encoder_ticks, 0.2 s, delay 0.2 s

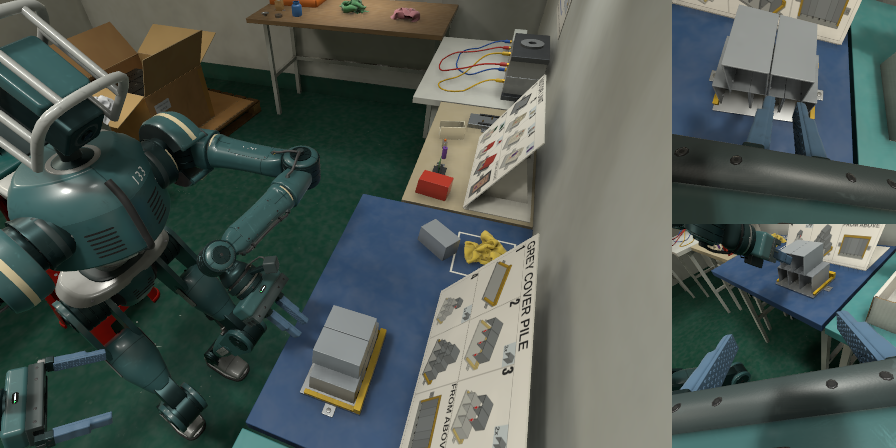R joints -32 51 47 137 -64 63 -42, 328 -252 201, 49 80 -35, 86 -52 1, 110. L joints 87 19 -92 111 -143 96 98, 515 32 133, 75 10 -66, 13 -99 0, 22. Torso joints 304. Base. Camera 823 -278 826, -39 60 -70, 86 52 -4
1686,2631,2581,3609,1323,2763,1573,110,3033,2267,1000,3311,425,3138,3159,22,304,0,0,2048

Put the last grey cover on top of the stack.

1687,2633,2582,3608,1323,2763,1576,110,3041,2520,971,3464,398,2991,3058,22,303,0,0,2048
